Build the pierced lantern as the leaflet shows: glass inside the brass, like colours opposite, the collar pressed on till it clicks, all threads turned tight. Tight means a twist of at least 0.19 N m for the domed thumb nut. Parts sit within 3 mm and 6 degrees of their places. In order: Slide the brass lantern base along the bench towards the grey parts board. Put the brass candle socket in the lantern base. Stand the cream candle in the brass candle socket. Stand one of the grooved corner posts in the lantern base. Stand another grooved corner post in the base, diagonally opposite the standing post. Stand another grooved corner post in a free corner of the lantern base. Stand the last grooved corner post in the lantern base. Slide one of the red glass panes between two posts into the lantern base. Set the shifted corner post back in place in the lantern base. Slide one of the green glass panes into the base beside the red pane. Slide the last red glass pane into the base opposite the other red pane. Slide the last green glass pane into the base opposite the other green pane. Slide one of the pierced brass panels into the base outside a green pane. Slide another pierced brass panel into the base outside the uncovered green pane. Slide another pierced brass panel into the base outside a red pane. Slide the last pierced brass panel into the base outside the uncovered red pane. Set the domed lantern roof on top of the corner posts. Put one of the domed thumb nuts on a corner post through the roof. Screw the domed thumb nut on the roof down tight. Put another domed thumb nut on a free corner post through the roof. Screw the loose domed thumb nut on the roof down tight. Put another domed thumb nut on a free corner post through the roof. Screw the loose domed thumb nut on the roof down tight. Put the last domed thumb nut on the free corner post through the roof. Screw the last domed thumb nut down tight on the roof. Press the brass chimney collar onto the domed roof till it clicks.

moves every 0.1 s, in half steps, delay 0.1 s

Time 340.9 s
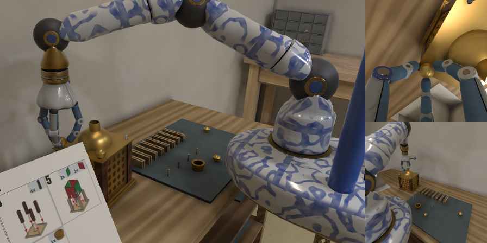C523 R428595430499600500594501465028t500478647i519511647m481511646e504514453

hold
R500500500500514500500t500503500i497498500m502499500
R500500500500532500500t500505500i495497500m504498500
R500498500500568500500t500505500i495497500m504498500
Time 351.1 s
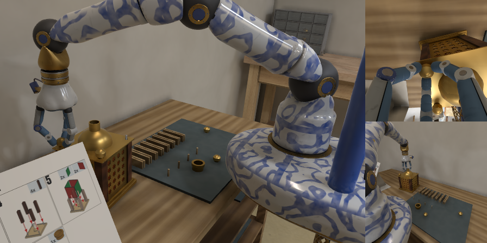C523 R428595430500600500591500542019t500483646i516509647m485509647e506511425

R503496500500432500500t500499500i501500500m500501500
R501496502500400500500t500498500i502500500m499501500
R502498499500382500500t500498499m499501499
R500500500502378499500t500498499i502501499m498501499
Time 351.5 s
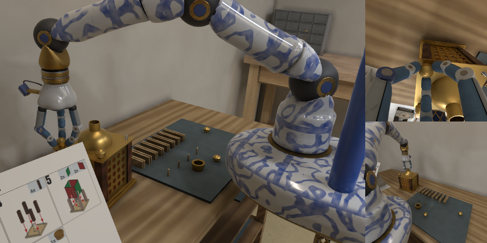C523 R428595430499600500553501585024t500480647i518510647m483510647e506509428

R500500500502378499500t500498499i502501499m498502499
R500500500500378497500t500498500i502501500m498501500
R501500502499378498500
R500500500499378498500
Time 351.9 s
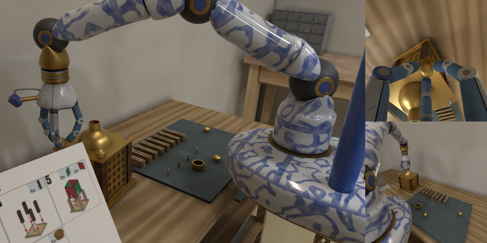C523 R428595430500600500466500594028t500478646i519511647m481511646e506509433

R500500500500380500500
R500500500502378499500
R502500499502380499500
R502500499502380499500
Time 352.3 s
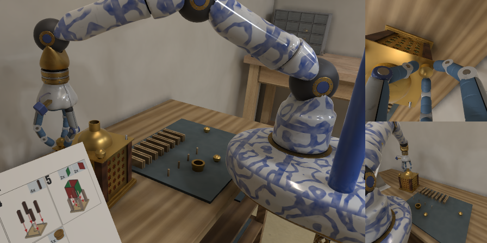C523 R428595430499600500405499533029t500478646i520511647m481511646e506509437

R501498502499378498500
R501498502499378498500
R500500500502378499500
R500500500502380499500
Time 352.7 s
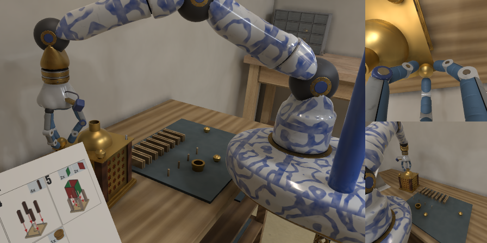C523 R428595430499600500415499447029t500478646i520511647m481511646e506509442

R500500500502380499500e497510528
R500500500500380500500
R500500500500378500500
R502500499500378497500
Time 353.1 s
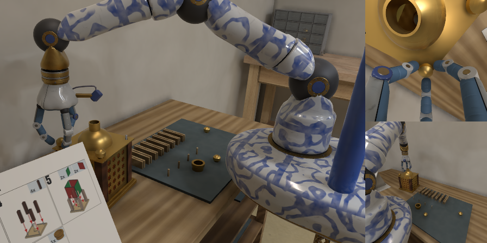C523 R428595430499600500488500401029t500478646i520511647m481511646e505511448

R500500500502378499500
R500500500500378500500
R500498500500380500500
R500500500502388499500
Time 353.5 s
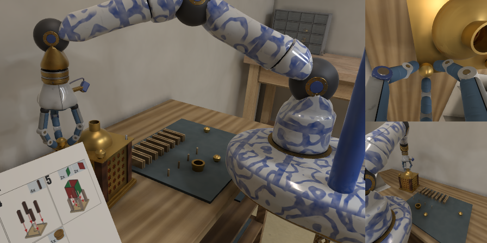C523 R428595430499600500562500422029t500478646i520511647m481511646e505513451

R500500500502428499500
R500500500500474500500
hold
hold
